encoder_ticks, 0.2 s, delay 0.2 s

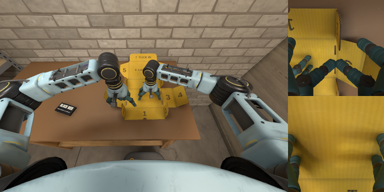R joints 75 19 -87 85 76 -86 -26, 479 -36 884, 0 0 -100, -2 100 0, 112, tips 19 -67 131, 19 66 131, -19 66 131, -19 -67 131. L joints 75 42 -75 122 83 -100 -11, 379 113 982, 1 0 -100, -2 100 0, 87, tips 19 37 131, 19 -66 131, -19 -7 130, -19 7 130. Torso joints 712. Base. Head 0 55. Camera 122 1 1402, 57 0 -82, 0 -100 0
2899,2267,1053,3010,2912,1067,1753,112,19,-67,131,19,66,131,-19,66,131,-19,-67,131,2902,2528,1200,3439,2988,909,1922,87,19,37,131,19,-66,131,-19,-7,130,-19,7,130,712,0,0,2048,2047,2676

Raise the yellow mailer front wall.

2890,2264,1046,2997,2908,1077,1744,101,19,-62,133,19,60,132,-19,61,132,-19,-60,134,2853,2578,1151,3618,2947,936,2053,86,19,37,131,19,-66,131,-19,-4,129,-19,5,129,711,0,0,2048,2045,2675
